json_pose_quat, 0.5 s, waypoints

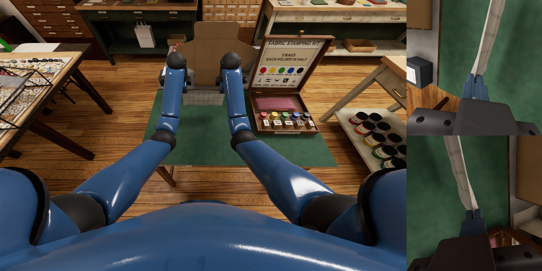R 712 -107 988, 37 0 -93, 93 0 37, 3. L 712 105 990, 37 0 -93, -93 -1 -37, 2. Base. Head 0 58. Camera 99 -1 1498, 53 0 -85, 0 -100 0
{"right": {"position": [0.712, -0.107, 0.988], "rotation": [0.133, 0.695, 0.693, 0.136], "gripper": 0.003}, "left": {"position": [0.712, 0.105, 0.990], "rotation": [0.133, -0.697, 0.691, -0.135], "gripper": 0.002}, "base": [0.000, 0.000, 0.000], "head": [0.001, 1.012]}

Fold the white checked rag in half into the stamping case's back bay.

{"right": {"position": [0.712, -0.106, 0.989], "rotation": [0.134, 0.695, 0.693, 0.135], "gripper": 0.001}, "left": {"position": [0.711, 0.106, 0.989], "rotation": [0.134, -0.697, 0.691, -0.135], "gripper": 0.000}, "base": [0.053, -0.069, 0.003], "head": [0.004, 1.012]}
